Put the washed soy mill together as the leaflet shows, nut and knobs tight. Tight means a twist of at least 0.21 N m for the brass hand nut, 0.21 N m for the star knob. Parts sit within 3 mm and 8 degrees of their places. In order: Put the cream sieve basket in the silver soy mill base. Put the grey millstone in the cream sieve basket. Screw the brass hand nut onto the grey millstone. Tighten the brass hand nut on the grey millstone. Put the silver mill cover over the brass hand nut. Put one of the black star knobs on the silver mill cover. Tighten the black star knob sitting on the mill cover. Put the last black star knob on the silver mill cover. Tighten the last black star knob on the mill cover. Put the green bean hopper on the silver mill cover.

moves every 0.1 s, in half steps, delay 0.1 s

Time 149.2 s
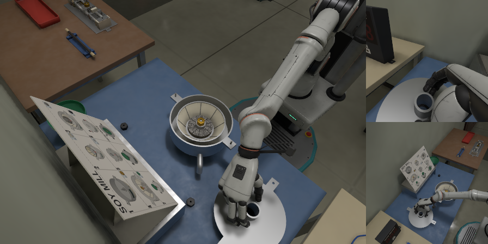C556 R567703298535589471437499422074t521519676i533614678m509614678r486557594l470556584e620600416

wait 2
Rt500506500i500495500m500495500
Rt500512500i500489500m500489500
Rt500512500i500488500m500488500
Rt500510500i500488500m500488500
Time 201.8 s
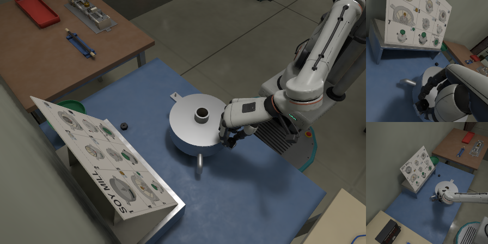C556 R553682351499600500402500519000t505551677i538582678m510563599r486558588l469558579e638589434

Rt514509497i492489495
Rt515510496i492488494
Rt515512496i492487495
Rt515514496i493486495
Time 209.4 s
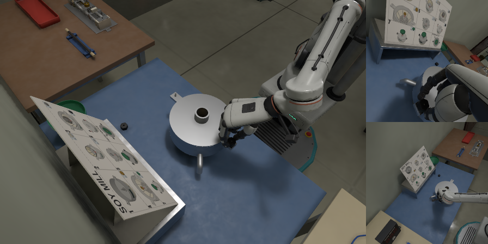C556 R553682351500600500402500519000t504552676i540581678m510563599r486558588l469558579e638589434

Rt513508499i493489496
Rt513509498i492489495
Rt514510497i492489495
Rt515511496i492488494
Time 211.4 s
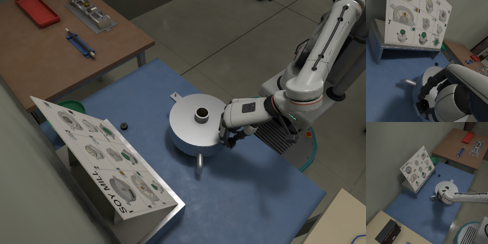C556 R553682351500600500402500519000t504552676i539581678m510563599r486558588l469558579e638589434

Rt514508498i493490495
Rt515509497i492489495
Rt516510497i492489495
Rt516511496i492488495
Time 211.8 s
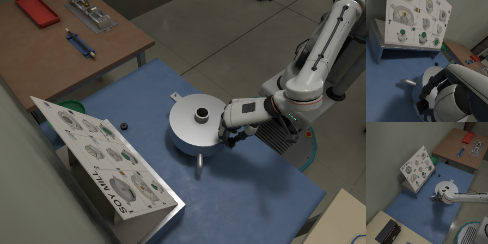C556 R553682351499600500402500519005t508548676i534585678m510563599r486558588l469558579e638589434

Rt516513496i493487495
Rt515515495i494486495
hold
Rt508512496i498488496
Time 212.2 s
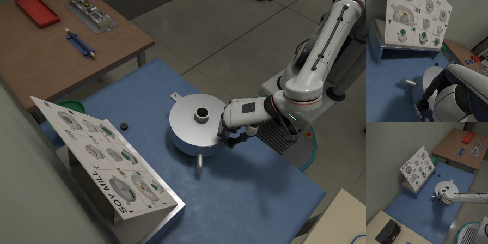C556 R553682351499600500402499519010t515544676i524588678m510563599r486558588l469558579e638589434

Rt507503499i499498499
Rt506495500i499505500
Ri499505500
hold
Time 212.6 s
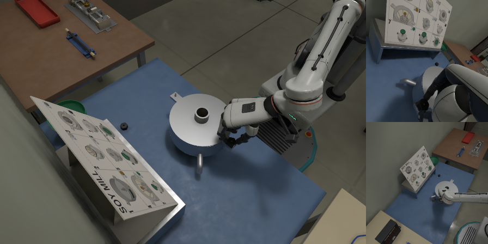C556 R553682351500600500402500519015t520541676i522591678m510563599r486558588l469558579e638589434

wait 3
Rm500500502r500500501l500500501
Rt500500501m499500503r500498504l501498504
Rm499500503r500498504l501498504
Rt500503500i500496500m499499505r500499504l501498504
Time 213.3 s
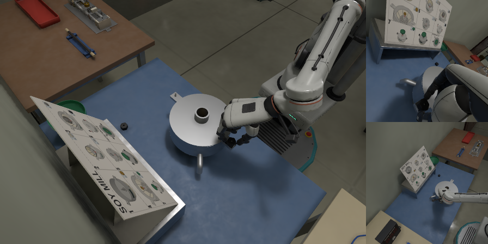C556 R553682351500600500402500519019t521538677i522594678m509563601r486557591l469557582e638589434

R502498502500502500500t500509500i500490500
Rt500503499i500498499m500499503r500501501
R502498502500504500500t501510497i501492497m500500498r500501498l500500499
R500500502500504500500t502520494i503482493m500499495r500500496l501500496
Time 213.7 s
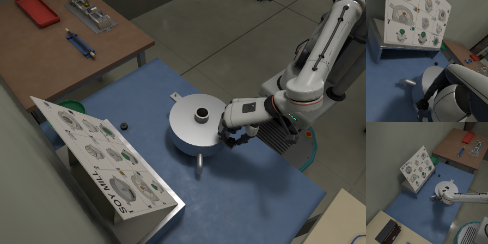C556 R553682351500600500402500521013t521543676i522591678m509562605r486557593l470555584e638589434

R500498502500504500500t503527491i504473491r500500496l501501496
R500496502500508500500m500500495r500500496l501501496
R500498502500516500500t503526491m500500495r500500496l501501496
R500498500500522500500r500501496
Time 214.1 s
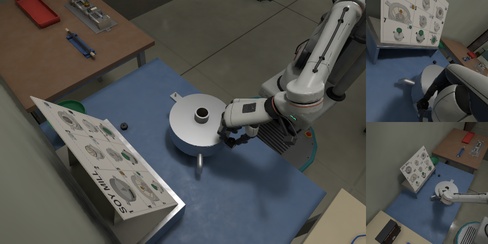C556 R553682351500600500403500526010t520544676i522589677m509562599r486557588l470556580e638590433

R500496502500524500500m500500496r500501496l500501497
R500498502500524500500m500500496r500501496l500501497
R500498502500526500500t507527491m500500496r500501496l500501497
R500498502500526500500m500500496r499501496l500501497
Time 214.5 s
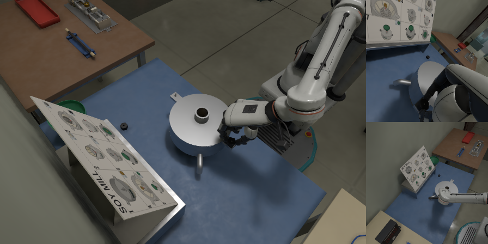C556 R553682351499600500410500543010t517544676i522588677m509562594r486558583l470558575e636591429

R502496502500526500500
R502498502500526500500t510527492i504476492m500501497r499502498l500501498
R500498500500526500500
R500498500500526498500
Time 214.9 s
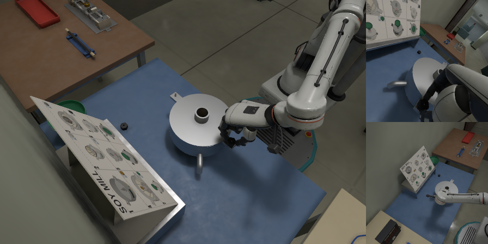C556 R553682351499600499419499559010t516544676i522588677m509563590r486559580l469559573e633593424

R500498502500526498500t512527491m500501499r500502499
R502498502502522498500
R502498502500516500500t514527491
R500498502500512500500
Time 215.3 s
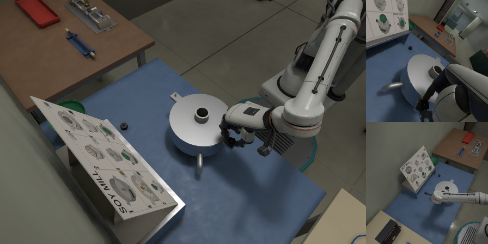C556 R553682350499600500430499572010t515545675i523589678m509564589r486561579l469559572e630596419

R502498502500510500500
R500498502500510498500
R500498502500510498500
R502498502500510500500t515527491i503476491
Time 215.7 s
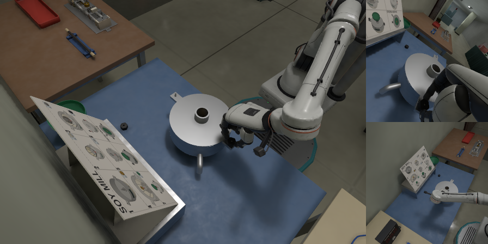C556 R553682350500600500435500576010t516544676i523589678m509564589r486561579l469559572e629597417

R500498502500498500500
R500498502
hold
Rt515528491i503477492
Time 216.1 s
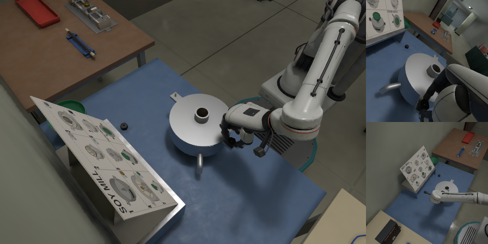C556 R553682350500600500434499575011t518544676i523589677m509564589r486561579l469559572e629597417

hold
Rt511521494i502483494
R500498502500500500500t503507498i500494498
R500498502500496500500t499500500i500501500
Rt499499500i500501500
Rt500498500i500501500
Rt500498500i500502500
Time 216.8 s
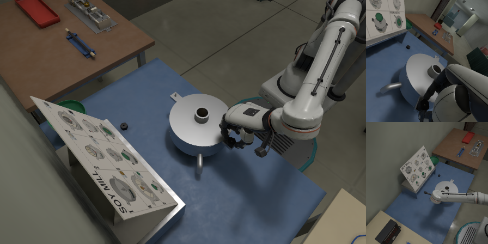C556 R553682350500600500433499574014t517542676i522591678m509564589r486561579l469559572e629596417

Rt501494500i500506500m500499503r500499502l500499502
Rt502497500i499503500m500499507
Rt503495500i499505500m500499508r500497509l501497507
R502496504m500500509r500499506l501499505
R502480504498502500500m500500503r500499504l501499503
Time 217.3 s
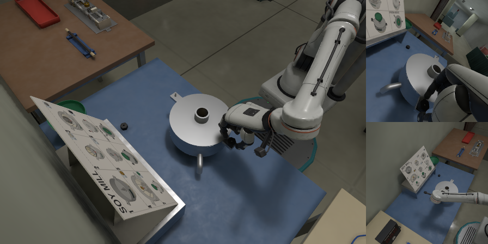C556 R553682350500600500433499574020t519537676i522596678m509563595r486559583l469557575e629597417

R500458502498506500500t501499500m500500503r500500503l501498504
R481448509m499500503r500501504l501498504
R457450519500498502500r500501504
R432468532498492502500m500500503r500500503l501500502
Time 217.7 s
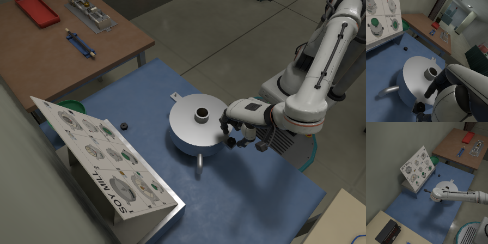C556 R552675351499600499435500576024t521535676i521598678m509562600r486558589l470555581e629596418

R415486539496490504500m500500503l500500502
R407500542496490504500m500500503r500499502l500501502
R403502542498488506500m500500503
R403502542496488506500r500499501
